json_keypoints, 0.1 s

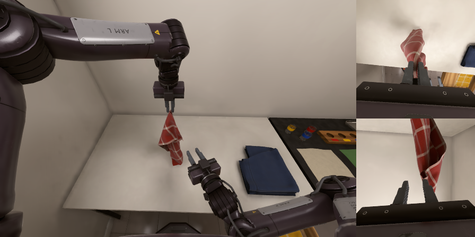R 412 -65 1151, 91 33 -24, -34 94 0, 30. L 545 33 1283, 0 0 -100, 0 -100 0, 9. Base. Head 0 46. Camera 137 -1 1647, 69 0 -72, 0 -100 0
{"right": {"points": [302.1, -104.1, 1179.9, 420.0, -88.4, 1150.6, 403.0, -41.1, 1150.5]}, "left": {"points": [544.9, 32.6, 1402.9, 545.1, 18.4, 1282.8, 545.2, 47.7, 1283.0]}, "base": [0.0, 0.0, 0.000], "head": [0.001, 0.799]}

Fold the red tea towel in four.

{"right": {"points": [302.0, -104.1, 1179.9, 420.0, -88.3, 1150.6, 403.0, -41.0, 1150.5]}, "left": {"points": [544.9, 32.6, 1403.0, 545.1, 19.2, 1282.9, 545.2, 46.6, 1283.0]}, "base": [-0.2, -0.1, 0.000], "head": [0.001, 0.800]}
